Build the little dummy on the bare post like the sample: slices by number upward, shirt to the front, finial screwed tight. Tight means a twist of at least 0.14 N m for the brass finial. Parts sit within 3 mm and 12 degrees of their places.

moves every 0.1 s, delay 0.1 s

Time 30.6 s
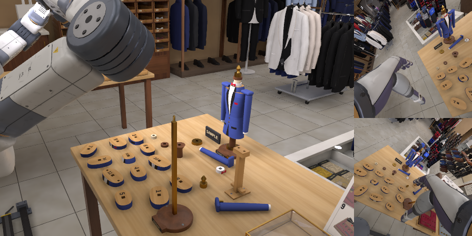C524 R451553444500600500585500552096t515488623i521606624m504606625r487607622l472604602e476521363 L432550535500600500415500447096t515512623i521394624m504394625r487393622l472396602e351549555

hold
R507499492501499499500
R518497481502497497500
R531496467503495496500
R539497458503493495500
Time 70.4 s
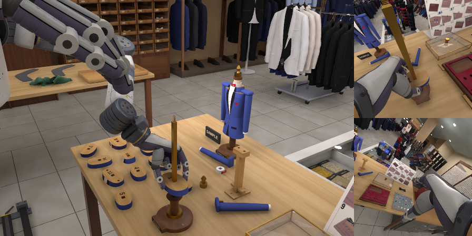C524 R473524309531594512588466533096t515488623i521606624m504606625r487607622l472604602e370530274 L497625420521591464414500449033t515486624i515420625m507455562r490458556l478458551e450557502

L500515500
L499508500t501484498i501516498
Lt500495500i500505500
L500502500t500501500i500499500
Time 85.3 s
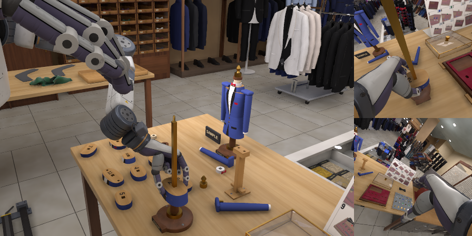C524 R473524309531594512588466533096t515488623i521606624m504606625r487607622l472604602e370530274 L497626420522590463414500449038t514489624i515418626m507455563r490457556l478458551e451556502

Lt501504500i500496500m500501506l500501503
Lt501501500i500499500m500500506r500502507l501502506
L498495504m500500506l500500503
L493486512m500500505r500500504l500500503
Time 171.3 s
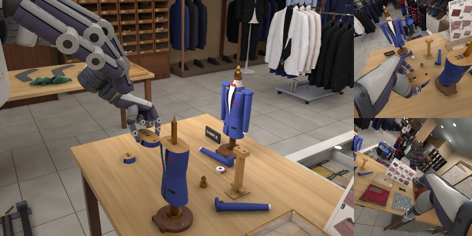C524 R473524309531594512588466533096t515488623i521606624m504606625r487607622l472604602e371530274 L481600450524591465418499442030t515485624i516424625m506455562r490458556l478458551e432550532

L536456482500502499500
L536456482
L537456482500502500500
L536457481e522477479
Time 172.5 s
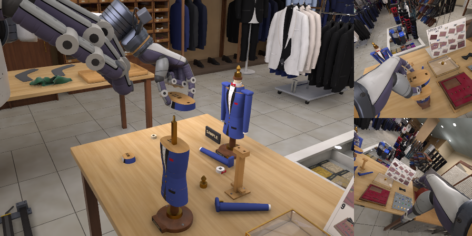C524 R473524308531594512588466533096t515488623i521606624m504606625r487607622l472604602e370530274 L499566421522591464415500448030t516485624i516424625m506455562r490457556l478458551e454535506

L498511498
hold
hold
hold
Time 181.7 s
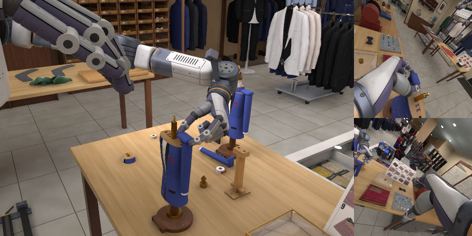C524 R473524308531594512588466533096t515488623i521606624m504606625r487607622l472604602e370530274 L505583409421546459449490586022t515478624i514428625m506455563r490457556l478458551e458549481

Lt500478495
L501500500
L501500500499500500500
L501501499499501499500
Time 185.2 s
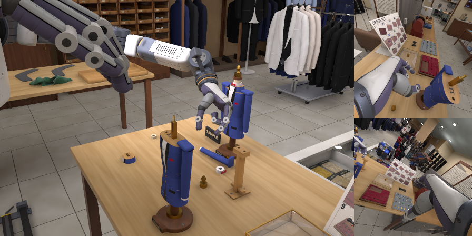C524 R473524309532594512588466533096t515488623i521606624m504606625r487607622l472604602e370530274 L522595441469572438408494540023t515479624i515427625m506457574r490460566l478461559e443546521

L515531540514473495500e494472516
L514530539514474496500
L512528535513476498500
L512526532512477499500
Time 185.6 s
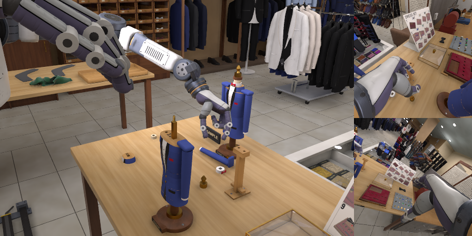C524 R473524309532594512588466533096t515488623i521606624m504606625r487607622l472604602e370530274 L528607457494584446400496505023t515480624i515427625m506457574r490460566l478461559e442536525

L513526532512478500500
L515528536513475501500
L517531539514473502500
L518532540515471503500
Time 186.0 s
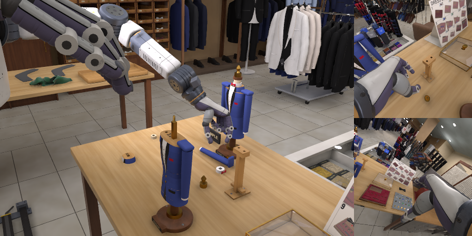C524 R473524308531594512588466533096t515488623i521606624m504606625r487607622l472604602e370530274 L533618470508592461403497474023t515480624i515427625m506457574r490460566l478461559e444537522

L518533539514472504500
L517533537513473505500
L515533533511478506500e514521467
L510530525507485504500e511520472
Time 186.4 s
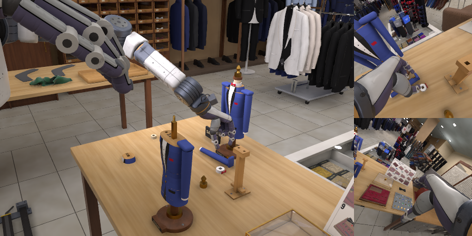C524 R473524309531594512588466533096t515488623i521606624m504606625r487607622l472604602e370530274 L540631485513597481418499442023t515480624i515427625m506457574r490460566l478461559e449545512

L506525517504492502500e506515480
L502515509
hold
hold
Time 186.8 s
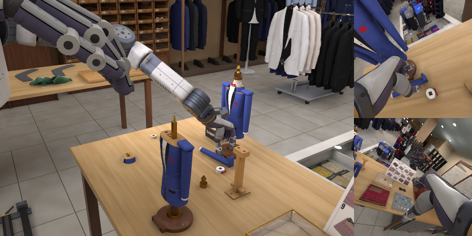C524 R473524309531594512588466533096t515488623i521606624m504606625r487607622l472604602e371530274 L542639492512598487424500435023t515480624i515427625m506457574r490460566l478461559e451549507

hold
L507505492501500501500
L513511487502500502500t500495500i500504500
L514514485502500502500
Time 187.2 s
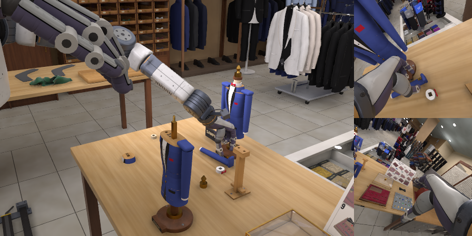C524 R473524309532594512588466533096t515488623i521606624m504606625r487607622l472604602e371530274 L545640489510599488424500435022t515479624i515427625m506457574r490460566l478461559e452551502

L509512491502499502500t500495500i500504500
L504507495t500496500i500504500
Lt500497500i500504500
L500500501t500497500i500504500
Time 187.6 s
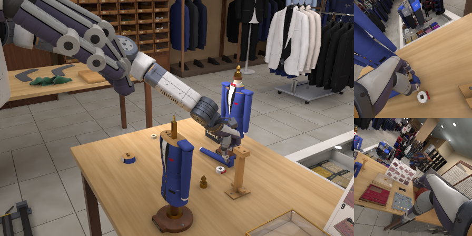C524 R473524308531594512588466533096t515488623i521606624m504606625r487607622l472604602e371530274 L547644487509599490425500434014t516473624i515432625m506457574r490460566l478461559e454555494

Lt500496500i500505500
Lt500496499i500505499
Lt501487496i502512496m500500498r500500497l501499498
Lt501479493i503520493m500500497
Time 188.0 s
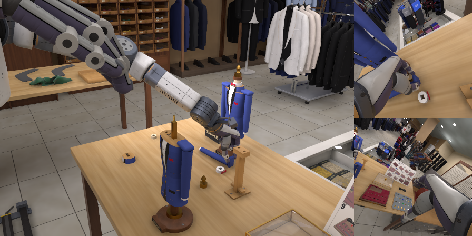C524 R473524309531594512588466533096t515488623i521606624m504606625r487607622l472604602e371530274 L547644487509599490425500434011t516472624i515434625m506457574r490460566l479461559e453555494

Lt502478493i503521493m500500497r500500497l501499497
L500500500i503521493m500500497r500500497
Lm500500497r500500497l500500498
Lt502478493m500500497r500500497l500500498
L499494500m500500497r500500497l500500498
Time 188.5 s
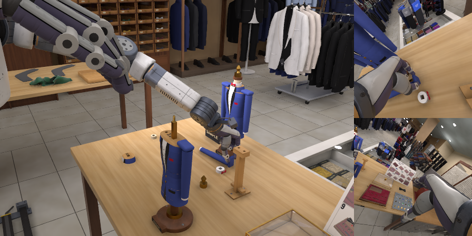C524 R473524309531594512588466533096t515488623i521606624m504606625r487607622l472604602e371530274 L547644487509599490425500434010t515471624i515435625m507457569r490460561l479460555e453555494

L499482500
L491476503497502503500m500500497r500499497l500499498
L477481506493504508500
L463491509489506513500e485479544
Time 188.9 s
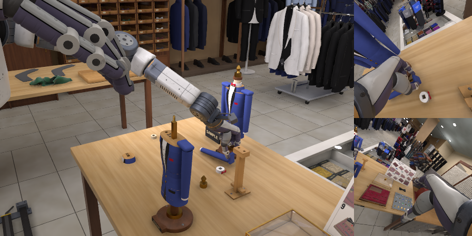C524 R474524308531594512588466533096t515488623i521606624m504606625r487607622l472604602e370530274 L545638487507599487424497435010t515471624i515435625m507457566r490459558l478459553e452549503

L455497509487508515500m500499498r500499499l500499499
L451500509487509517500
L450501509487509518500
L450501509487508519500m500499499r499499499
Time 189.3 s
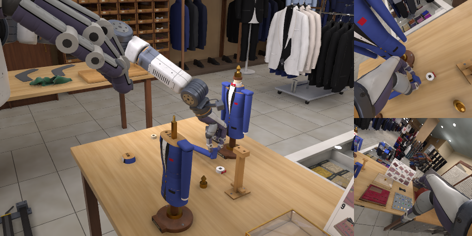C524 R473524309532594512588466533096t515488623i521606624m504606625r487607622l472604602e370530274 L527636490486595473421472445011t515471624i515435625m507456563r490458557l478458551e445545519

L451501509488508519500
L450502509488508520500
L450502509488509520500e485502517
L450502509489509520500e487502514
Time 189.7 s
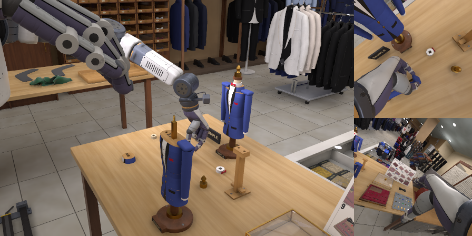C524 R473524309532594512588466533096t515488623i521606624m504606625r487607622l472604602e370530274 L508636493461583461426446459011t515471624i515435625m507455563r490458556l478458551e437546528

L450502508490509520500e489503511
L451505508490508521500
L454509507491508520500
L465515506493506516500
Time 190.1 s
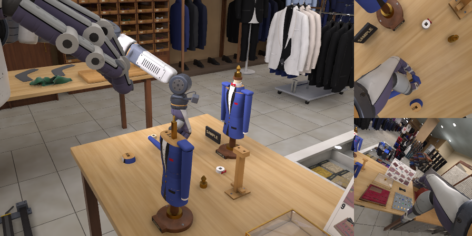C524 R473524309532594512588466533096t515488623i521606624m504606625r487607622l472604602e370530274 L488637496437565457440424475011t515471624i515435625m507455563r490458556l478458551e433548531

L479521503
L491521501499501504500
hold
L500504500
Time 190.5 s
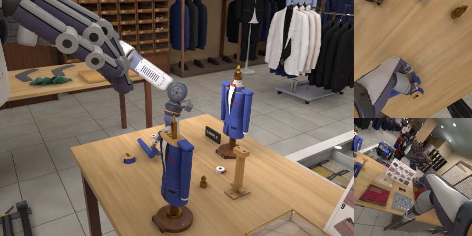C524 R473524309531594512588466533096t515488623i521606624m504606625r487607622l472604602e370530274 L480643497428555457448417481011t515471624i515435625m507455563r490458556l478458551e433552529

hold
hold
L500503500
L501506500
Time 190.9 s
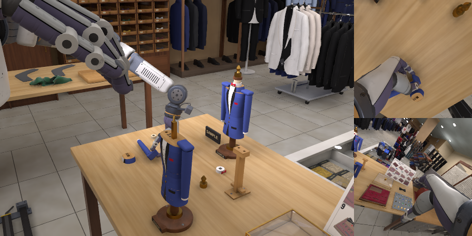C524 R473524309531594512588466533096t515488623i521606624m504606625r487607622l472604602e370530274 L480644497428555457447417481011t515471624i515435625m507455563r490458556l478458551e433553529

L501507500
L500505500t502484495i502516495r500499500
L500502500t501494499i501505499
Lt500501500i500499500r500501500
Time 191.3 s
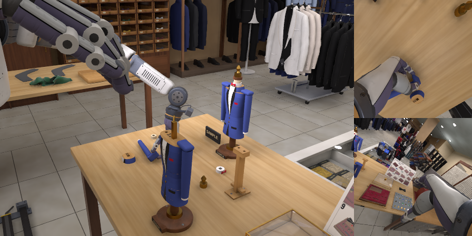C524 R473524308532594512588466533096t515488623i521606624m504606625r487607622l472604602e370530274 L481646497428555457448417481012t516472624i515435625m507455563r490457556l478458551e434554528

L501500501t499503500i500496500r500501500
L502499501t500504500i500495500
L505498502t500505500i500494500m500501505r500500503l501502502
L507498502i500497500m500502507r500501504l500501503
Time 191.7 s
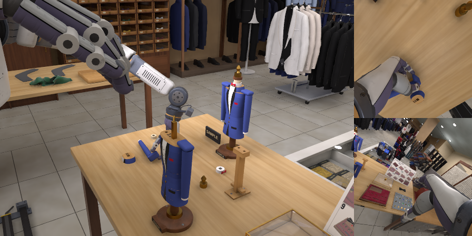C524 R473524309531594512588466533096t515488623i521606624m504606625r487607622l472604602e370530274 L481645497428555457448417481019t515476624i515429625m507455564r490458557l478459552e434554528

L510498504m500502507r500501507l500502505
L511498504m500500506
L510496504m500500505r500500504
L507495503r500500502l501500502
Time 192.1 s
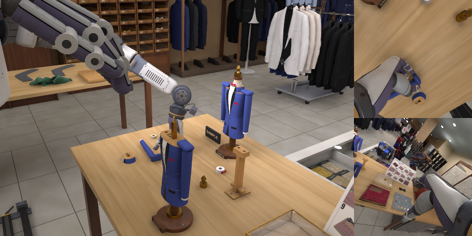C524 R473524308531594512588466533096t515488623i521606624m504606625r487607622l472604602e370530274 L485644499428555457448417481021t515478624i515428625m507457573r490459564l478461557e436555525

Lr500500502
L501498500l501500502
hold
Ll500500501
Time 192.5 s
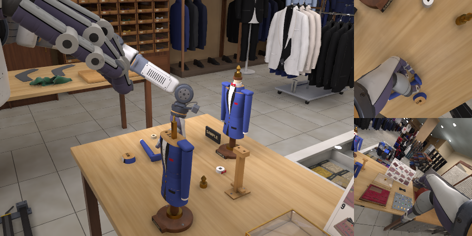C524 R473524309531594512588466533096t515488623i521606624m504606625r487607622l472604602e370530274 L486643499428555457447417481021t515478624i515428625m507457574r490459566l479461559e437554525

hold
L500494500501502499500t500507500i500493500
L501482498504504496500e498481511
L500476494510509491500t500506500
L497479489517513485500
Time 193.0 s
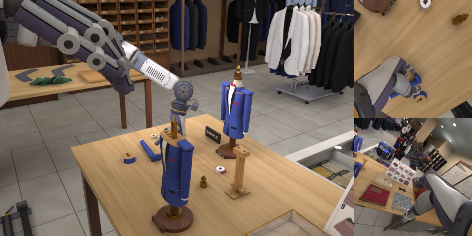C524 R474524309531594512588466533096t515488623i521606624m504606625r487607622l472604602e370530274 L486639499429561464442421479030t515485624i515421625m507457574r490459566l478461559e436548528

L493486485522517481500
L492490484525517480500
L491493483527515480500
L492496482528513480500
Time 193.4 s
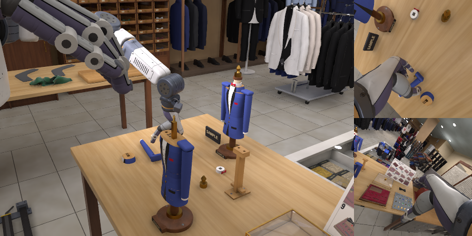C524 R473524309532594512588466533096t515488623i521606624m504606625r487607622l472604602e370530274 L484635494444583501420446472032t515486624i515421625m507457574r490459566l478461559e435539532

L492498482529512480500
L492499482530510480500
L492501483530507480500e528509464
L492503484530505481500e530514456
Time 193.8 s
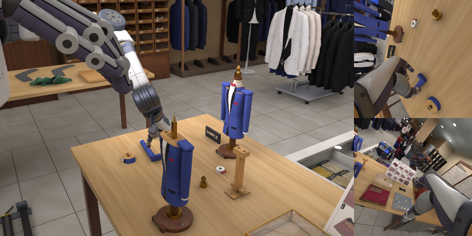C524 R473524309531594512588466533096t515488623i521606624m504606625r487607622l472604602e370530274 L482634489469586540407481470032t515486624i515421625m507457574r490459566l478461559e443539523

L495506493524503485500
L499509507514502491500
L501510515505500497500e495513503
L500507512e494507507
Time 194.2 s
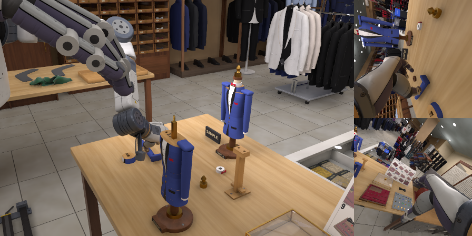C524 R474524308531594512588466533096t515488623i521606624m504606625r487607622l472604602e370530274 L481637490483578560404501471032t515486624i515421625m507457574r490459566l478461559e447544515

hold
hold
hold
hold
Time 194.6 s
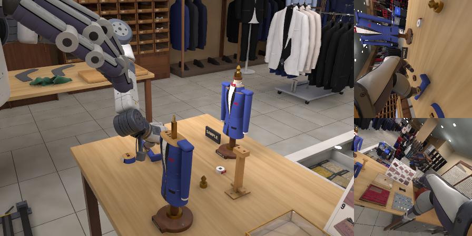C524 R473524309531594512588466533096t515488623i521606624m504606625r487607622l472604602e370530274 L481638492482578560404501470032t515486624i515421625m507457574r490459566l478461559e447545516

hold
L500514505500500501500
L499527509t500494500i500505500e492521503
L497532511500500502500e490526503
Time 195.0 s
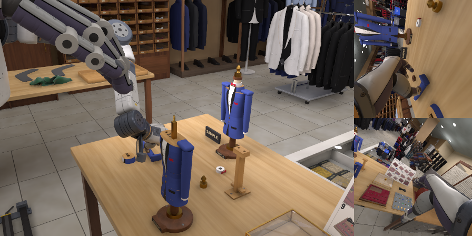C524 R473524309532594512588466533096t515488623i521606624m504606625r487607622l472604602e370530274 L481640492482578560404500471031t515485624i515421625m507457574r490459566l478461559e447546516

L497525509i500505500
L499514505500500500500t500496500i500505500
Lt500501500
Lt500496499i500504499
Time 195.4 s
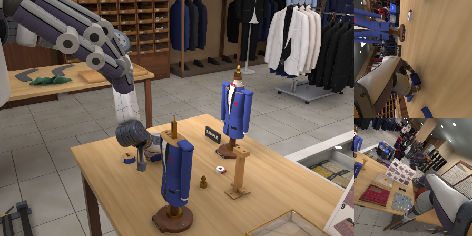C524 R473524309531594512588466533096t515488623i521606624m504606625r487607622l472604602e370530274 L480649495481578560405499470024t515481625i515427625m507457574r490459566l478461559e444554516

Lt501486497i501512497m500500498r500500498l500500498
Lt502477495i503519495m500500497r500500497l501500497
Lt502477495i503520495m500500497
Lt502477494i503522494m500500497r500500497l501499498
Lm500500497r500500497l501500498
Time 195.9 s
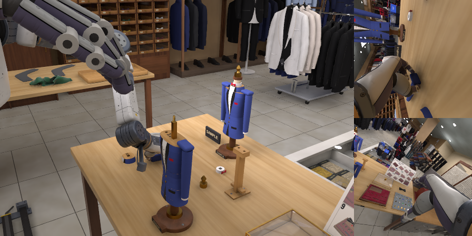C524 R473524309531594512588466533096t515488623i521606624m504606625r487607622l472604602e370530274 L480649495481578560405499470021t515478624i516428625m507457571r490460563l479461556e444554516

Lm500500497l500500498
Lm500500497r500500497l500500498
hold
L500493499499501500500m500500497r500499497l500499498
L500480496497502499500
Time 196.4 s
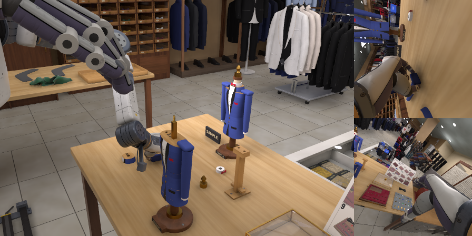C524 R473524309531594512588466533096t515488623i521606624m504606625r487607622l472604602e370530274 L480649495481578560404499470021t515478624i516428625m507457567r490460559l479460553e444553517

L502466490492506497500
L502459481485513495500m500499498r500499498l500499499e488469528
L503458473479518495500
L503458469476521495500
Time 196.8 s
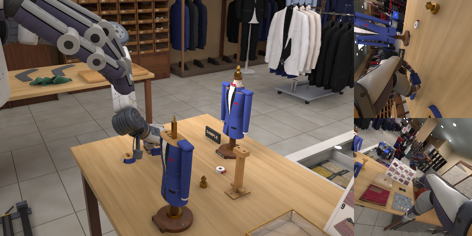C524 R474524309531594512588466533096t515488623i521606624m504606625r487607622l472604602e370530274 L481637490491586550402500482021t516478624i516428625m507456564r490458557l478459552e439543526

L504459468474522497500m500499499r499499499
L505460468473523498500e467475533
L506461469473523501500e469475528
L507461469474523503500e474477521
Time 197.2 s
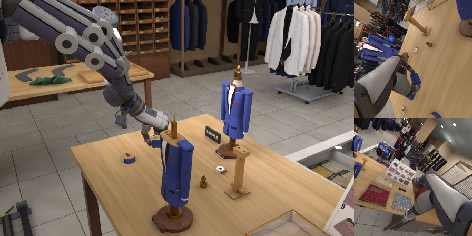C524 R473524309532594512588466533096t515488623i521606624m504606625r487607622l472604602e370530274 L483622476505598519401503510022t516478624i516428625m507455563r490458556l478458551e428533539

L507462469474523505500e481477515
Re499499499 L508462468474523506500e491472506
L508467473477520506500e501468498
L507476481484514504500e507469493
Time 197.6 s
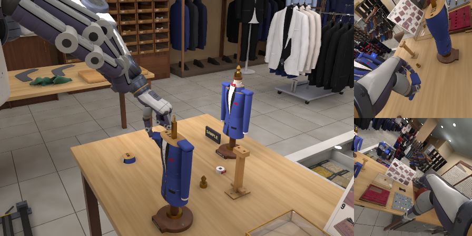C524 R473524309532594512588466533096t515488623i521606624m504606625r487607622l472604602e370529274 L485608463499599486408504539022t516478624i516428625m507455562r489458556l478458551e424523542

L505485488490509504500
L503490491493506503500
L503490492494506503500e510477488
L503491492494506503500e508485491
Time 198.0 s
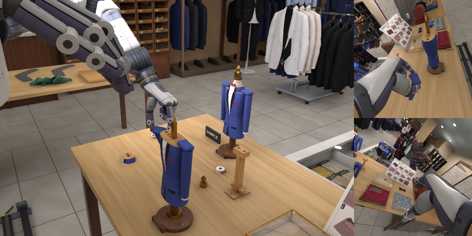C524 R473524309531594512588466533096t515488623i521606624m504606625r487607622l472604602e370529274 L487602458492596474413506548022t516478624i516428625m507455562r489458556l478458551e426515539

L505490492494505503500e503500498
L504489491493506504500e497518506
L504485486490510506500e496538509
L505478480486515509500e500543505
